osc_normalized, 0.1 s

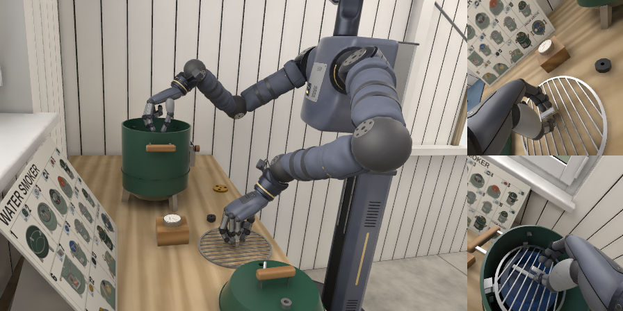R 595 1 993, 3 23 -97, 96 28 9, 17, tips 14 32 125, 24 65 125, 6 64 126, -10 43 56, -22 42 51. L 358 272 779, 0 0 -100, -97 -23 0, 20, tips 15 -29 124, 24 -64 125, 7 -63 125, -10 -40 66, -21 -39 60. Base. Camera 474 1062 1251, -11 -95 -30, -99 9 8

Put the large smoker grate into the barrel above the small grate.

[-0.084, -0.029, 0.092, -0.013, -0.005, 0.025, 0.03, 0.003, -0.019, 0.000, 0.000, 0.009, 0.000, 0.000, 0.018, 0.000, 0.000, -0.002, 0.013, 0.000, 0.000, 0.000, 0.000, 0.000, 0.000, 0.000, 0.000, 0.000, 0.73, 0.000, -0.006, 0.000, 0.000, 0.008, 0.000, 0.000, 0.010, 0.000, 0.000, 0.000, 0.000, 0.000, 0.000, 0.000, 0.000, 0.000, 0.000]
